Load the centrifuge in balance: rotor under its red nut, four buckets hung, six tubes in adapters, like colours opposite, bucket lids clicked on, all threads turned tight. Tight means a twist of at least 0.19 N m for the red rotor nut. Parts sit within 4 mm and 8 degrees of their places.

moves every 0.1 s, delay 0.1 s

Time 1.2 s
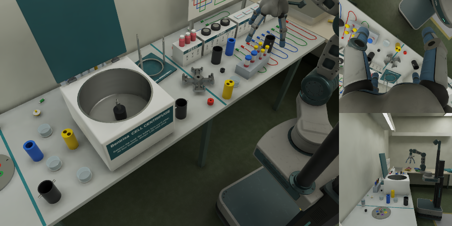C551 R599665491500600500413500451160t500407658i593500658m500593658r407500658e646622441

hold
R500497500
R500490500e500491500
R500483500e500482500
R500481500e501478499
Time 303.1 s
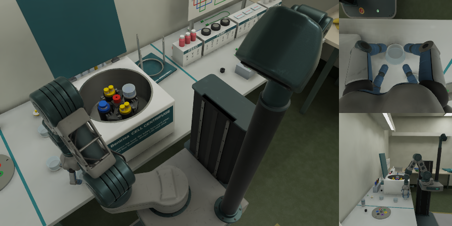C551 R408752378500600500401500511067t500457657i542500658m500543657r456500657e431622356

R500505500t500507499i490500497m500490498r510500498
R500504500t500498501i505500501m500504501r497500501
R500504500r497500501
R500505500t500496501i507500501r495500501
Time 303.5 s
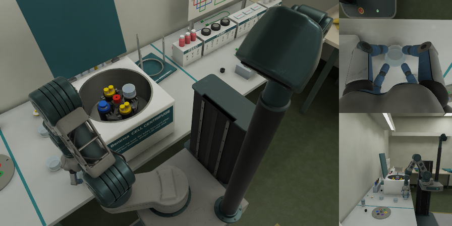C551 R408754378500600500401500511058t500461657i538500656m500538656r461500656e430623357

R500505500i503500501m500503501r498500501
R500503500t500505500i496500500m500496500r504500500
Rt500505500m500496500r509500500
Rt500505500i495500500m500495500r505500500
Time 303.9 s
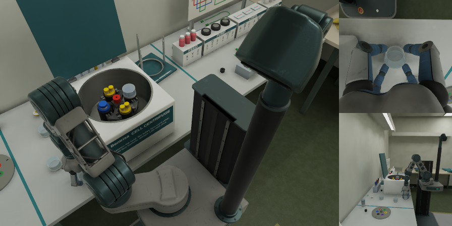C551 R408756378500600500401500511060t500461657i540500657m500540657r460500657e428624359

Rt500505500i495500500m500496500r504500500
R500500500500501500500t500505500i501500500m500496500r499500500
Rt500503499i495500499m500496499r505500499
Rt500513495i479500492m500480492r522500492
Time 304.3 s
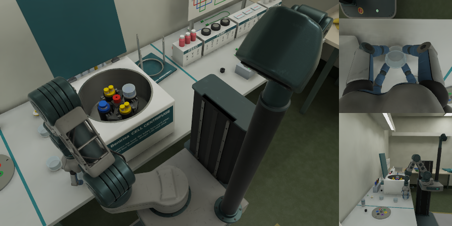C551 R408756378500600500401500511054t500465658i538500658m500537658r463500658e428624359

Rt500522490i465500484m500466484r535500484
Rt500523489i464500482m500464482r536500482
R500495500t500522490i466500483m500466483r534500482
R500481500
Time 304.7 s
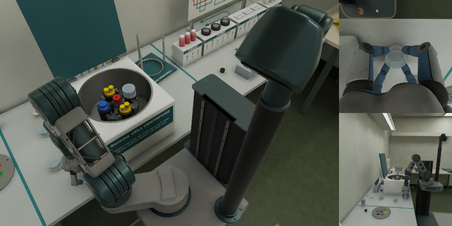C551 R408756378500600500401500511050t500466656i535500657m500535657r466500657e428624359

R501466502i465500482m500464482r535500481e523484475
R503454506t500522490i464500482r536500481e530482469
R504447510e533483470
R504445513
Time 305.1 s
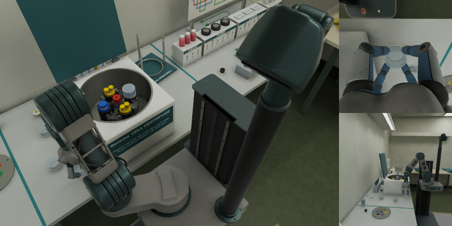C551 R409737380499600500401499511050t500466656i535500657m500535657r466500657e441616347

R504444514
R505444513
R506445516
R507447520
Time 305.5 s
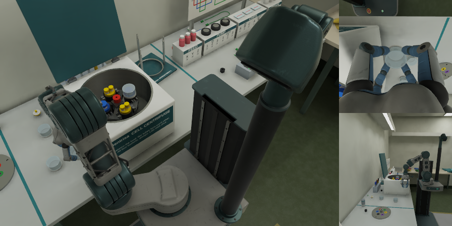C551 R410716385499600500401499511050t500466656i535500657m500535657r466500657e450614339

R507451524
R509457527
R511466532500499499500
R513476539
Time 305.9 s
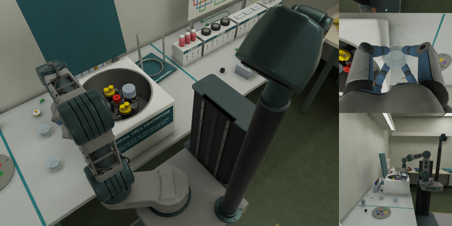C551 R415695397500600500401500511050t500466656i535500657m500535657r466500657e454613339

R515485545
R517493550
R519498552
R519504553
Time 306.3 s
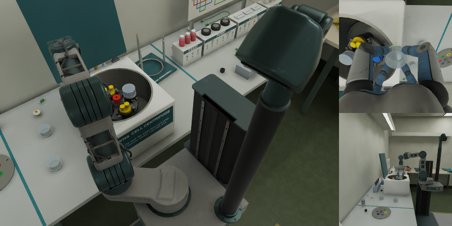C551 R421691414500600500401500511050t500466656i535500657m500535657r466500657e452613348

R518509549i464501481m500463481r536501481
R514514540
R510518528
R505521514
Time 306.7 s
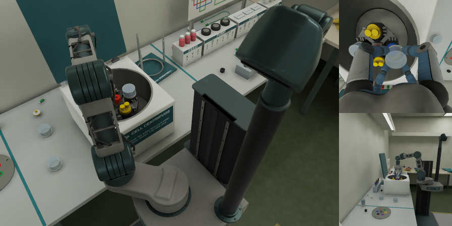C551 R427695433500600499401500511050t500466656i535500657m500535657r466500657e451615365

R501519504i464501481r536501480
R499511499i463501481r536501480
Ri463501481r536501480
Ri463501481r536501480
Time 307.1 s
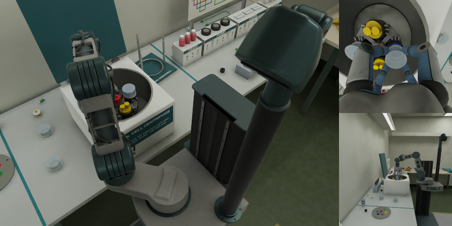C551 R428702435500600500401500510050t500466656i535500657m500535657r466500657e450616370

R501499500i463501481r536501480
Ri463501481r536501480
Ri463501481r536501480
Ri463501481r537501480
Ri463502481r537501480
Ri463502481r536502480
Ri463502481r536502480
R499501500i463502481r536502480
R499502500i463502481r537502480
R499504500i463502481r537502480
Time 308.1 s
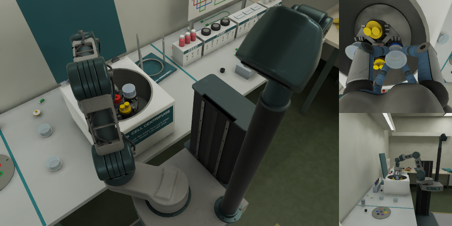C551 R428702435500600500401500511050t500466656i535500657m500535657r466500657e450616370

R499505500i463502481r537502480
R500506500i463502481r536502480
R500506500i463502481r536502480
R500505500i463502481r536502480
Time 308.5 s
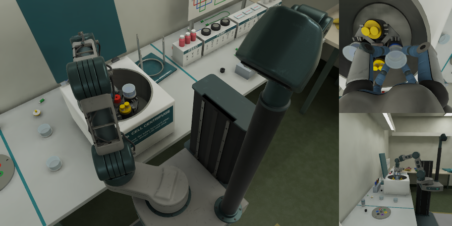C551 R428704436500600500401500511050t500466656i535500657m500535657r466500657e449616370

R500505500i463502481r537502480
R500505500i463502481m500463480r537502480
R500506500i463502481r537502480
R500506500i463502481r537502480
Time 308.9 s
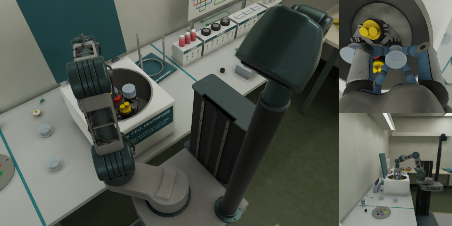C551 R428706436500600500401500511050t500466656i535500657m500535657r466500657e449617371

R500506500i463502481r537502480
R500505500i463502481r537502480
R500505500i463502481r537502480
R500505500i463502481r537502480
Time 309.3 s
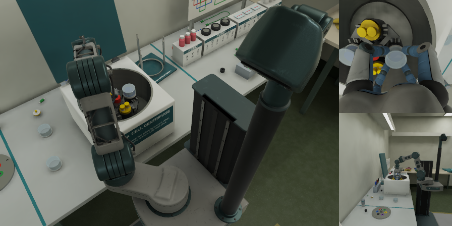C551 R428709436500600500401500511050t500466656i535500657m500535657r466500657e449617372

R500506499i463502481r537502480
R500506499i463502481r537502480
R500505500i463502481r537502480
R500507500i463502480m500462480r537502479
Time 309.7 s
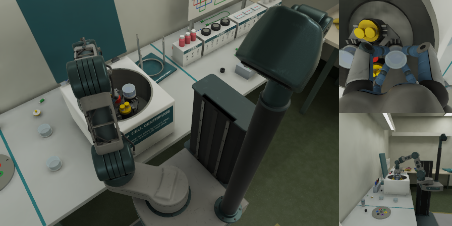C551 R428711436500600500401500511050t500466656i535500657m500535657r466500657e449617372

R500509500t500523490i462502480r537502479
R500511500i461502479m500461479r538502479
R500513500t500525488
R499501501500500500500r539500479
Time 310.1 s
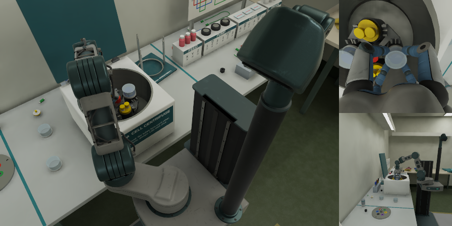C551 R428711436500600501401500511049t500466656i535500657m500535657r466500657e448617373

R500500500
hold
hold
hold
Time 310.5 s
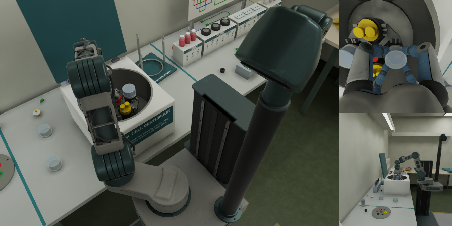C551 R428711436499600501401499511049t500467656i535500657m500535657r466500657e449617372

hold
R500500500500500500500
hold
hold
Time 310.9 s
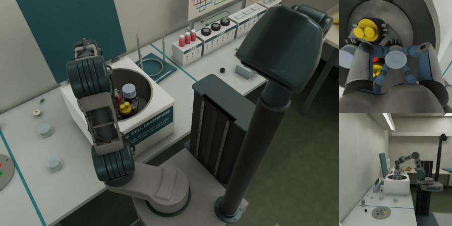C551 R428711436499600501401499511049t500467656i535500657m500535657r466500657e449617372

hold
hold
R500501499t500514495i477500491m500477491r523500491
R500501499499500499500t500501499i498500499m500498499r502500499
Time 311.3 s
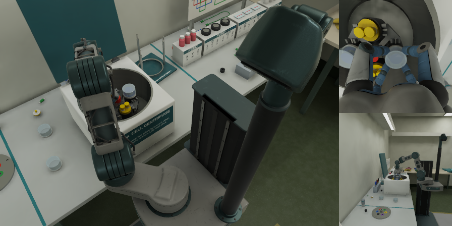C551 R428711436499600501401499511049t500467656i535500657m500535657r466500657e449617372

Rt500498500i502500500m500502500r498500500
Rt500496500i504500500m500504500r496500500
Rt500494500i506500500m500506500r493500500
Rt500493501i506500500m500506500r492500500
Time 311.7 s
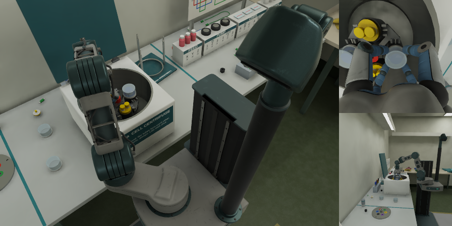C551 R428711436500600500401500511055t500464656i538500657m500538657r463500657e449617373

R500501500t500495501m500504500r494500500
Rr498500500
hold
R500496500
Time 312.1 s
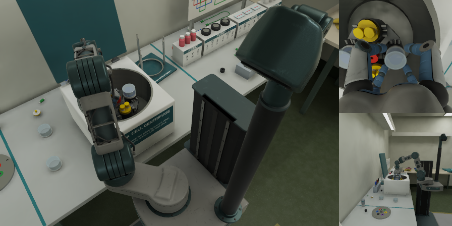C551 R428712436500600500401500511067t500457657i543500657m500543657r456500657e448617373

R500486500
R500478500t500494500i506500500m500506500r494500500
R500475499
R498477498
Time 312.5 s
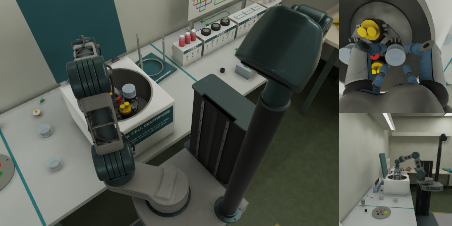C551 R428706436500600500401500510070t500456657i545500657m500544657r456500657e449617371

R494481496
R491486493
R488489490
R487492489
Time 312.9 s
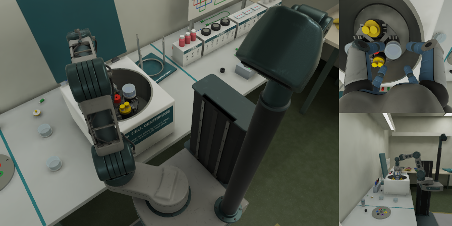C551 R426698434500600500401500511079t500451657i549500657m500549657r451500657e450616368

R490500492
R494506495
R498506498
hold
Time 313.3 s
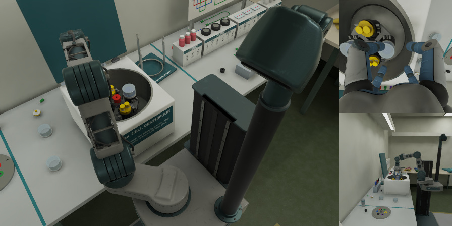C551 R421698430500600500401500511079t500451657i549500657m500549657r451500657e449616366

hold
hold
B506500500
B519500500
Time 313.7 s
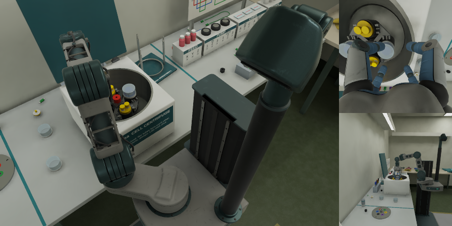C551 R421698430500600500401500511079t500451657i549500657m500549657r451500657e449616366

B535500501
B546500501
B550500501
B546500501
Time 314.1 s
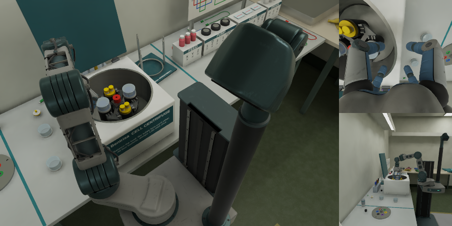C551 R406698418500600500401500510079t500451657i549500657m500549657r451500657e433616354

B537500501
B523500501
hold
hold
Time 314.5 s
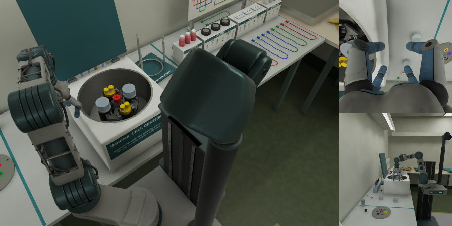C551 R397698411500600500401500510079t500451657i549500657m500549657r451500657e425616347

hold
hold
hold
hold
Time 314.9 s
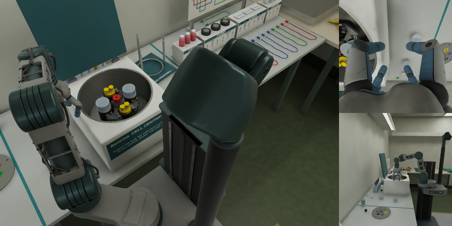C551 R397698411500600500401500510079t500451657i549500657m500549657r451500657e425616347

hold
hold
R499494499
R496491497
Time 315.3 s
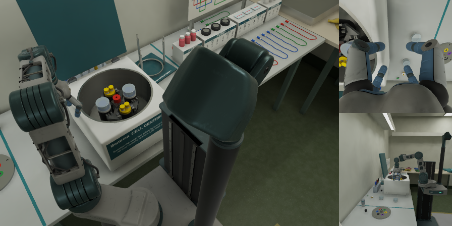C551 R397697411500600500401500510079t500451657i549500657m500549657r451500657e425615347

R491503493
R486520489
R482533485
R480539483
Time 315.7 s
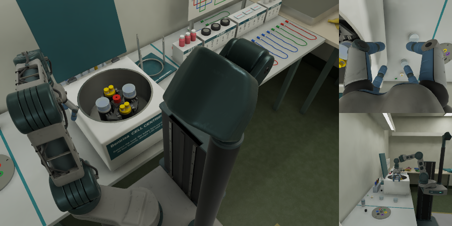C551 R392704407500600500401500510079t500451657i549500657m500549657r451500657e423616346

R479542483
R479543483
R479543483
R480542483
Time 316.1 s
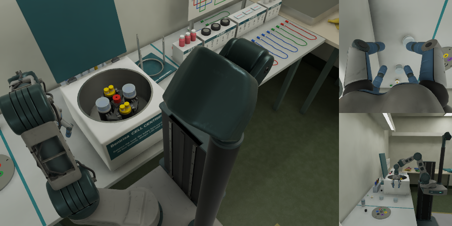C551 R384720401501600500401501510079t500451657i549500657m500549657r451500657e418618347

R480542483
R480542484
R482539485
R485535488
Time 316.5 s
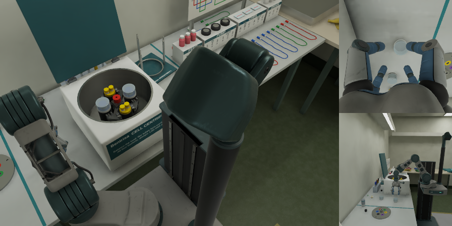C551 R376738394501600500401501510079t500451657i549500657m500549657r451500657e409624351

R491529493
R497522498
R501512500
hold
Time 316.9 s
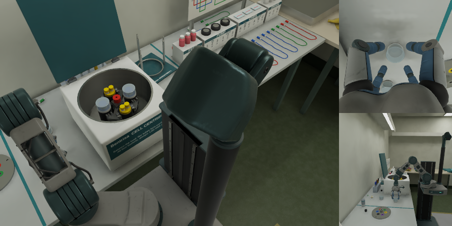C551 R372750391500600500401500510079t500451657i549500657m500549657r451500657e403629355

hold
hold
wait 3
R499501501t500504500i496500500m500496500r504500500
R498503502500501500500
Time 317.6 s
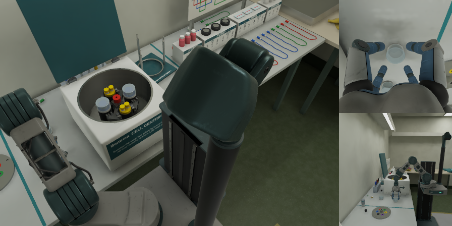C551 R373750391500600500401500510079t500451657i549500657m500549657r451500657e403630355

R499504502t500504500r504500500
R500505501t500504500i496500500m500496500r504500500
R500505500t500500501i500500501m500500501r501500500
R500505500t500507499i489500498m500489498r511500498
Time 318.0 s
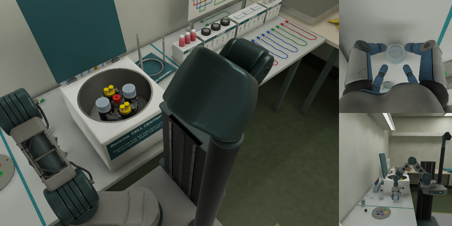C551 R372752392500600500401500511069t500457657i545500657m500545657r455500657e402631356

R500504500t500501500i497500500m500498500r502500500
R500504500t500508498i489500498m500489498r511500498
R500505500t500498500i502500501m500502501r497500501
R500505500t500498501i503500501m500503501r497500501
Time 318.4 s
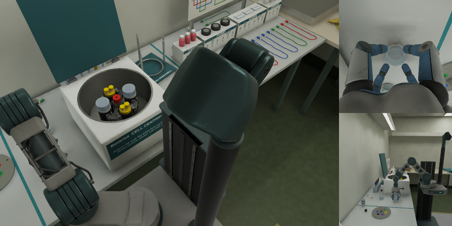C551 R372754392500600500401500511057t500462656i537500656m500538656r463500656e401632357

R500504500
R500504500
R500504500t500505500i496500500m500496500r504500500
hold
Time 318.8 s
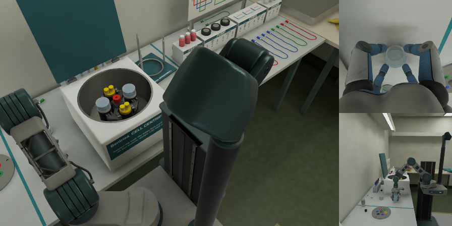C551 R372756392500600500401500511064t500458658i541500657m500542657r459500657e401633358

Rt500506500i495500500m500495500
Rt500505500i495500500m500495500r504500500
Rt500504500i495500500m500496500r504500500
Rt500500499i501500500m500501500r504500500
Rt500506498i492500498m500491498r507500498
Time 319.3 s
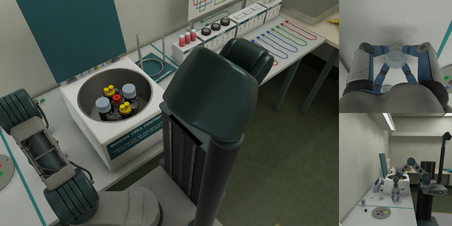C551 R372756392500600500401500511053t500465658i536500658m500537658r464500657e400633358

Rt500516494i477500491m500477491r521500492
Rt500524490i465500483m500465483r533500484
R500493500
R500480500t500521491i468500485m500468485r530500486
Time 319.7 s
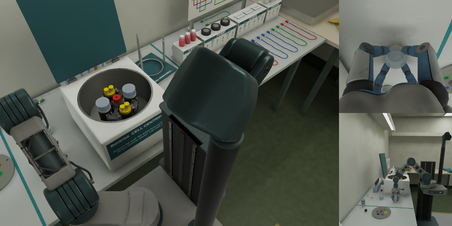C551 R372756392500600500401500511050t500466657i534500657m500535657r466500657e400633358

R504468504i469500485
R510461510m500469485
R515457516r529500486
R517454519
